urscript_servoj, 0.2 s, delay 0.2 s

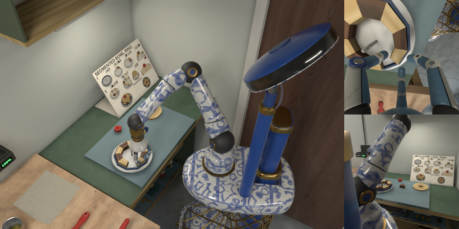R joints 54 41 74 119 -47 58 -93, 440 22 83, -1 0 -100, -74 67 1, 41, tips 0 -41 146, 19 11 146, -19 11 146. Torso joints 536. Base. Camera 161 1000 1380, 9 -70 -70, -99 -12 -1
servoj([0.9467, 0.7128, 1.2913, 2.0851, -0.8210, 1.0195, -1.6224])
rq_move(181)
set_thumb([0.000, -0.041, 0.146])
set_index([0.019, 0.011, 0.146])
set_middle([-0.019, 0.011, 0.146])
set_torso([0.536])
set_base([0.000, 0.000, 0.0000])

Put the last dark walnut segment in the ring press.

servoj([1.1451, 0.7583, 1.3357, 2.0162, -0.8421, 1.1029, -1.8783])
set_thumb([0.000, -0.042, 0.146])
